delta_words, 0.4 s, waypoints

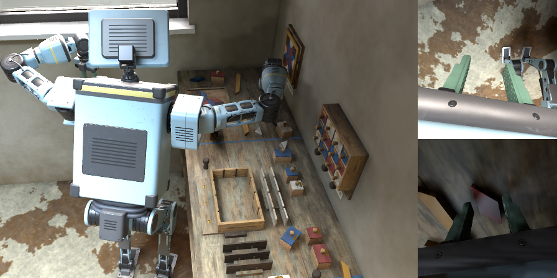R 323 1185 1583, 0 100 0, 100 0 -7, 44. L -562 1098 1612, 0 100 -1, 92 -1 -40, 49. Base. Camera 1211, 1 68 74, 100 -2 0

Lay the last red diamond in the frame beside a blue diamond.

R down 8 tipaway 0 L right 0 B500500500
